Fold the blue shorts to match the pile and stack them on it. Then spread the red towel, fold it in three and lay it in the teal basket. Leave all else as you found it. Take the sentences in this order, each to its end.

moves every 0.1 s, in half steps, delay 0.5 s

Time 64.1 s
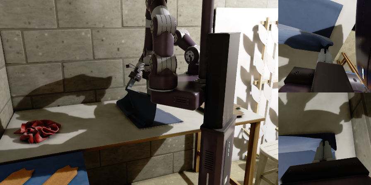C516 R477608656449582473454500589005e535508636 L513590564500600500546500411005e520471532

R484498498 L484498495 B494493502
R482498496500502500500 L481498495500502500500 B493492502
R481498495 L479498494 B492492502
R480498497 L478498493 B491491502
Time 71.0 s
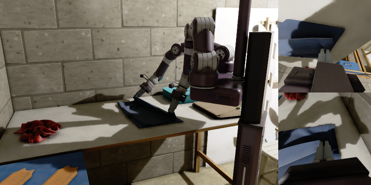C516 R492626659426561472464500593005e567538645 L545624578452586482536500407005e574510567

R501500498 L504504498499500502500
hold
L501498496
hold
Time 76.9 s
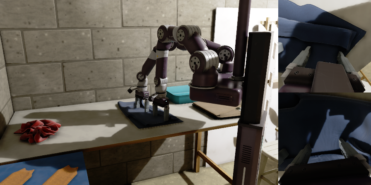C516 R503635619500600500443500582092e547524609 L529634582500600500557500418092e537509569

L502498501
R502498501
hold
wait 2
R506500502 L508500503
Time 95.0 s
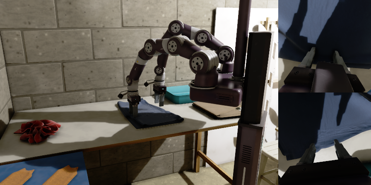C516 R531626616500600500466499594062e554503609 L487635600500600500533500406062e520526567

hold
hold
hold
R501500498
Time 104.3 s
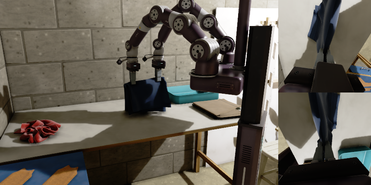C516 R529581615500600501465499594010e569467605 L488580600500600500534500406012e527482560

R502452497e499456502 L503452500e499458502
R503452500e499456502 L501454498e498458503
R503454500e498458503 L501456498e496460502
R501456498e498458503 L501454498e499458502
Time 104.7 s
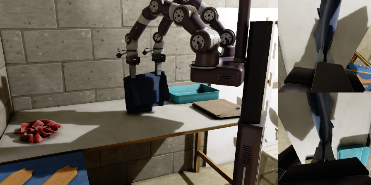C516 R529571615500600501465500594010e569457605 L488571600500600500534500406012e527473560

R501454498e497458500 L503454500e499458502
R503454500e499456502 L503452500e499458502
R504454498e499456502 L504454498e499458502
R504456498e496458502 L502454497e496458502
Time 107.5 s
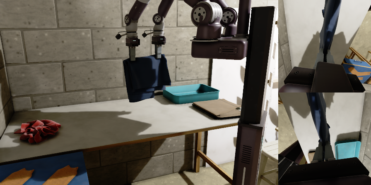C516 R529547615500600501465500594010e568432605 L488546600500600500534500406012e527448560

hold
hold
hold
hold
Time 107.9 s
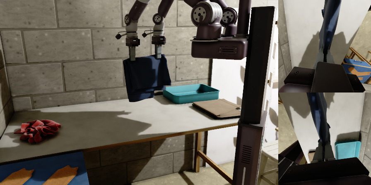C516 R529547615500600501465500594010e568432605 L488546600500600500534500406012e527448560

hold
hold
hold
hold
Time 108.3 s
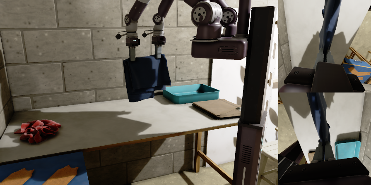C516 R529547615500600501465500594010e568432605 L488546600500600500534500406012e527448560

hold
hold
hold
hold
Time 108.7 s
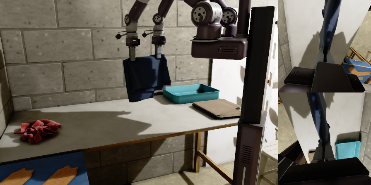C516 R529547615500600501465500594010e568432605 L488546600500600500534500406012e527448560

hold
hold
B500500499
B500501494
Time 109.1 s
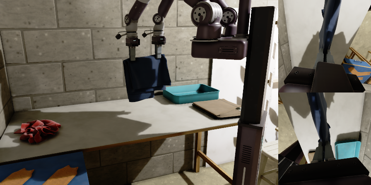C516 R529547615500600501465500594010e568432605 L488546600500600500534500406012e527448560

B499501488
B499502480
B499503473
B499504466
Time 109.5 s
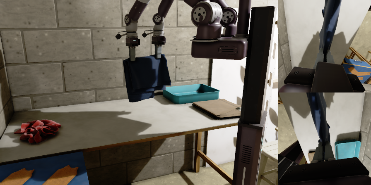C516 R529547615500600501466499594010e568432605 L488546600500600500534500406012e527448560

B498504460
B498505454
B497505448
B497506442
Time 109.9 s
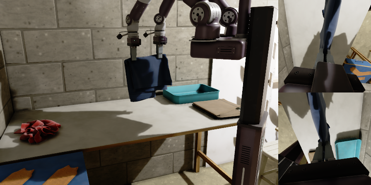C516 R533547618500600501471499596010e571432606 L491546606500600500529500404012e528448564

B497507436
B497507432
B497507427
B497508423
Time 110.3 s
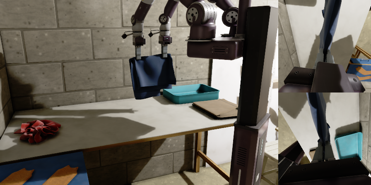C516 R543547626500600501483500599010e579432609 L499546619500600500516500401012e530448572

B497509420
B497509418
B497509415
B496509413
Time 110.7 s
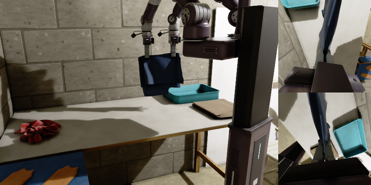C516 R559547634501600500503500600010e592432610 L515546636500600500497500400012e537448584

B496509412
B496509412
B497509412
B496509413
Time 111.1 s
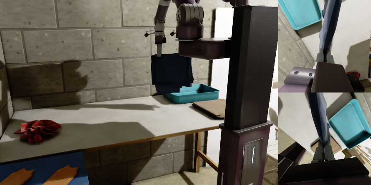C516 R581547640501600500526500596009e607432609 L539546652500600500473500404012e548448597

B496510414
B496509416
B497509418
B497508422
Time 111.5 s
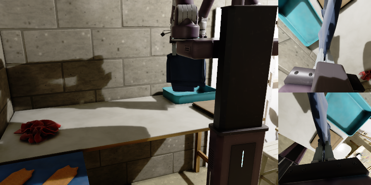C516 R606547640501600500550500587008e623432604 L568546663500600500449500414010e562448607

B497508425
B497507429
B497507433
B497507438
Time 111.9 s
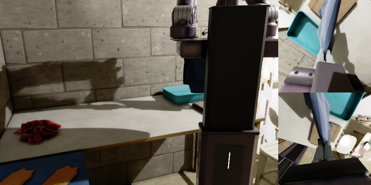C516 R628547634501600500570500572008e636432595 L597546665500600500430500429010e578448613

B498506444
B498505450
B498505456
B498504462
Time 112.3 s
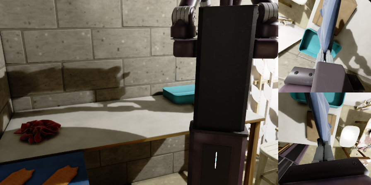C516 R647547626501600500583500556008e646432585 L622546662500600500417500445010e592448615

B499503469
B499502476
B499502483
B499501490
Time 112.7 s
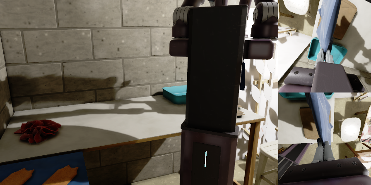C516 R658547617501600500591500543007e651432577 L639546657500600500409500458010e603448614

hold
hold
hold
hold
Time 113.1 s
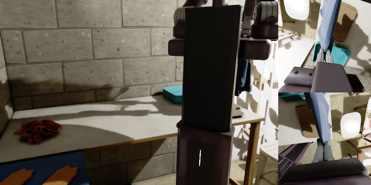C516 R663547612501600500593500536007e653432573 L648546653500600500406500465010e608448614

hold
hold
hold
hold
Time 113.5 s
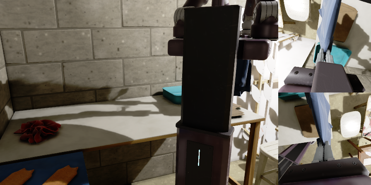C516 R663547611501600500594500535007e653432573 L648546653500600500406500466010e608448613

hold
hold
hold
hold
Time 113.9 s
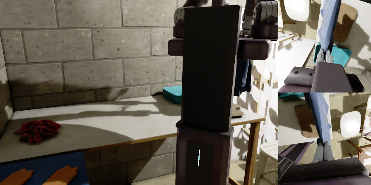C516 R663547611501600500594500535007e653432573 L648546653500600500406500465010e608448613

hold
hold
hold
hold
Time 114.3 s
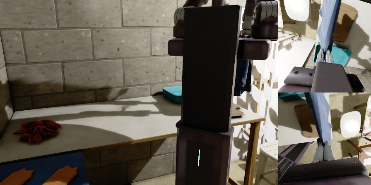C516 R663547611501600500594500535007e653432573 L648546653500600500406500465010e608448613

hold
hold
hold
hold
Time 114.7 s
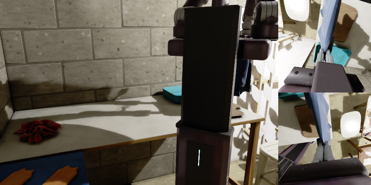C516 R663547611501600500594500535007e653432573 L648546653500600500406500465010e608448613

hold
hold
hold
hold
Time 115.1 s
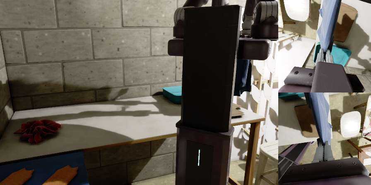C516 R663547611501600500594500535007e653432573 L648546653500600500406500465010e608448613

hold
hold
hold
hold
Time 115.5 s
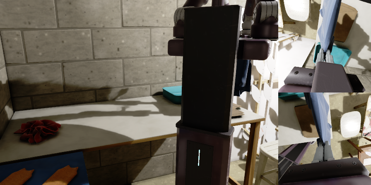C516 R663547611501600500594500535007e653432573 L648546653500600500406500465010e608448613

hold
R501498498 L501498498
R503498500502502501500 L503500500
R507500501 L507500501501500498500
R512502501 L512500501501500496500
R516504502 L519502502502500494500
R520504503 L522504504503500492500
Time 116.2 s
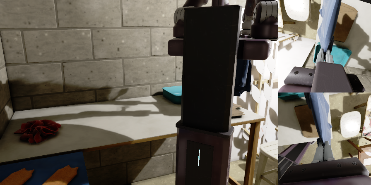C516 R663547611501600500594500535007e653432573 L648546653500600500406500465010e608448613

R528504504 L528506504503502490500
R533506503 L532508505504502488500
R538508504500502500500 L538508504504500488500
R542510505 L542510505505500487500
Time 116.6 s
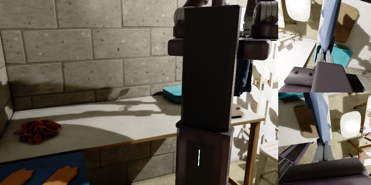C516 R666548612500600500594500534007e655433573 L651547654503600501406503466010e609449614

R543512503 L546512506507502485500
R546514503501502498500 L548516504507502485500
R544516502501504498500 L546518503504502485500
R542520502 L543520503504502485500
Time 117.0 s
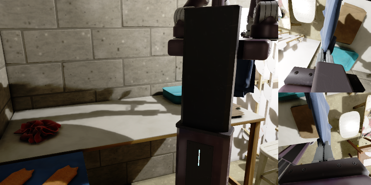C516 R673550614500600500594500534007e659436574 L658549655510599503406510467010e611452614

R538524504 L540524504505502487500
R535528504498502499500 L536530503505500487500
R529534502 L530534503504500488500
R524538501501502498500 L526538503505500491500
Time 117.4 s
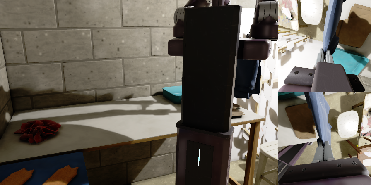C516 R682553615500600500595500532007e665440576 L668553656520598506407521468010e614457614

R519542502 L519542502503502492500
R513544503 L512546501502500494500
R507546501 L506546502
R504546501 L502546501501500498500
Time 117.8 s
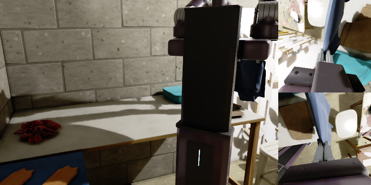C516 R690560616500600499595501531007e671446578 L676559657528595509409530470010e617464615

R500546500 L498548499
R494546498 L492548497
R485544493 L485544493500500503500
R476542491 L476540491498500506500
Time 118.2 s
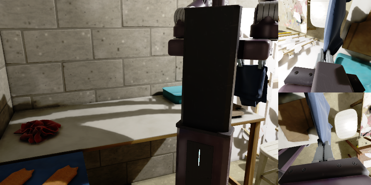C516 R693570616500600500595500531007e674454581 L680569658532594510411533470010e619473616

R467536490 L466534488498500509500
R461530488 L460530486497500510500
R457522484 L456522485496500512500
R454516484 L452518483495500516500
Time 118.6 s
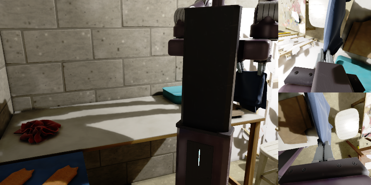C516 R693580616500600500595500531007e675462584 L679580658531594510410533471010e620481617

R451512485 L452512483495500516500
R451512482 L451510482495500516500
R452510483 L451510482496500515500
R451510482 L452510483496500515500
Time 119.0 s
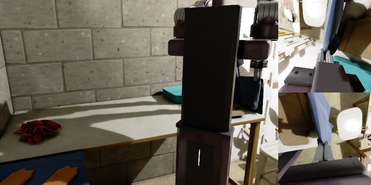C516 R686587614500600500595500531007e672466587 L672587656524597508408526470010e619483618

R452512483 L452510483495500516500
R451514485 L452512483495500516500
R452514483 L452514483495500513500
R452514483 L452516483497500510500
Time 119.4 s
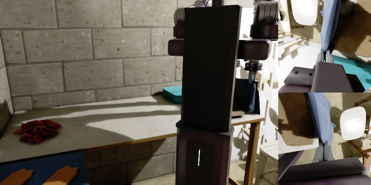C516 R676590611501600500595499531007e667467589 L662590652513599505406514469010e619482618

R454516484 L452516483498500506500
R454518484 L452516483
R454520484 L454518484
R454520481 L454520484
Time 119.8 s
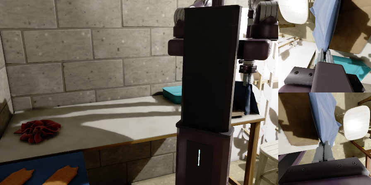C516 R666594607501600500595499531007e661468591 L653593649503600501405503469010e618482619

R455520483 L457520484
R455522483500500500500 L457520484
R455524483 L457522484
R456524481 L457522484
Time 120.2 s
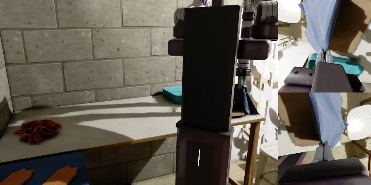C516 R657598605500600500595500531007e654471592 L643597646500600500405500469010e616481620

R458522482 L457522484
R457524484 L458522485
R457524487 L457524484
R458524485 L457524484
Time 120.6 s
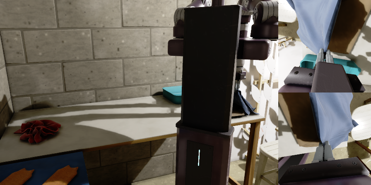C516 R648603602500600500595500531007e647476593 L634602643500600500405500469010e613482621

R458524485 L457524484
R458524485 L458524485
R458526485 L458524485
R458526485 L458524485
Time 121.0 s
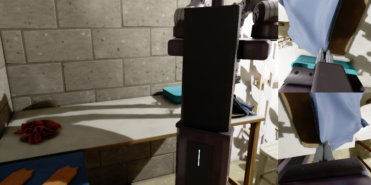C516 R639608599501600500595499531007e638481594 L626608640500600500405500469010e610485623

R460526486 L461526485
R463524486e482532435 L463524486
R466522488 L466522486
R468518482 L470518487
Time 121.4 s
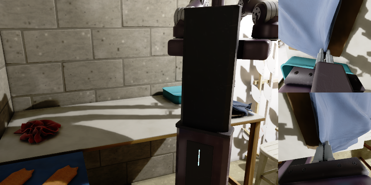C516 R631614596501600500595499531007e630486594 L617613638500600500405500469010e607488625

R473516486500500500500 L474514487
R478514493 L477514490
R481510495e492516481 L482512491
R485508496500500503500 L488508493e488510496
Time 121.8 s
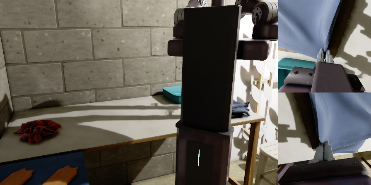C516 R623620594500600500595500531007e624492587 L609619635500600500405500469010e603493626

R490504497 L492504494e489508494
R494502495 L494502495e492504497
Re495502506 Le496502499
Re495502513
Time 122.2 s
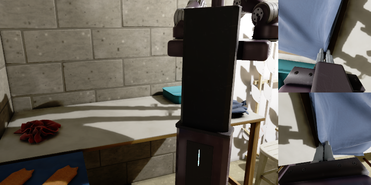C516 R618623592500600500595500531008e620496584 L604622634500600500405500469010e600496626

Re493500515 L501498498
Re493500515
Re493500515
Re496500512
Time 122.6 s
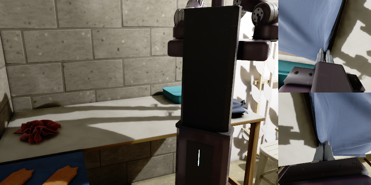C516 R617624591500600500595500531008e620497581 L603623633500600500405500469010e598497626

Re496500512
L498498499
R496498502e492500517 L493498499
R492500504500500497513e481498531 L486498499500500500510
R489500501 L484498498e484502498
R487498497500500500511 L487498497500498500512e485502493
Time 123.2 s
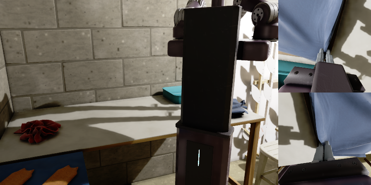C516 R617624591500600500595500531008e620497581 L603623633500600500405500469010e599497626

R487498495 L489498494e486502492
R488500493500498500508 L489498494500500500508e487502495
R485498493500492500500 L487496495e485498493
R482494494500486500500 L483494492e482496494
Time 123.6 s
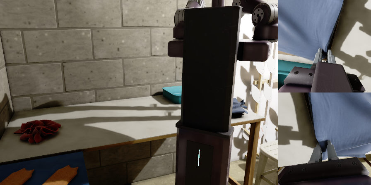C516 R615624592501600500595499531021e617497585 L601624633500600500405500469020e597497626

R479492494502482501500 L481492492
R479490491500480500500 L477490490500498500500
R479486491500480500500 L479484488500492500500
R479480491500480500500 L482478491500486500500
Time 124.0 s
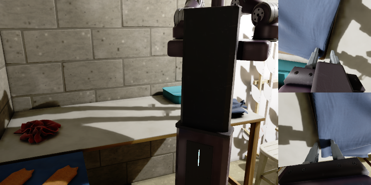C516 R613624591501600500594500533040e614497584 L598623632500600500405500469040e594497625

R482472494500482500500 L485472493500482500500
R489462494500482500500 L491462495500480500500
R500448497500482500500 L501448498500480503500
R509434502500480500500 L510434500500482503500
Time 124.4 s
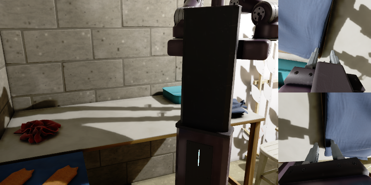C516 R608622590501600500589500546040e611495583 L593621631500600500406500467040e590495625

R522424504500480500500 L522422504500482500500
R533418506500482500500 L532418508500480500500
R545416510500482500500 L543416513500480500500
R553416514498482499500 L552416515499482502500
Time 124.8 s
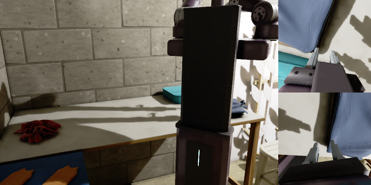C516 R606614589501600500582500557040e608487582 L591614630500600500411500454040e589487625

R554420515498484499500 L552420515499482502500
R549428513498488499500 L550428514499480502500
R539442508 L538442510500480500500
R529458505 L528456507500482500500
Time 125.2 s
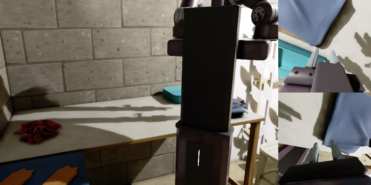C516 R612598591500600501573500568040e615471583 L597597632501600501419501442040e591471621

R514476501 L514476501
Re495486542
Re490492545
Re490494545
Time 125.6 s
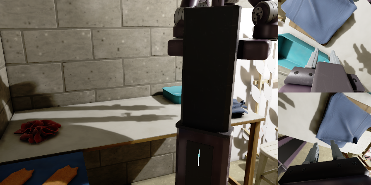C516 R621583594500600500567500575040e624457582 L607582636500600501427500431040e595459616

hold
L500498497
hold
B500502504
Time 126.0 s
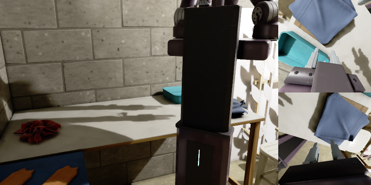C516 R623580595500600500567500574040e626454581 L609580636500600500430500428040e595457615

B499506511
B499510519
B498515527
B498519535
B497523542
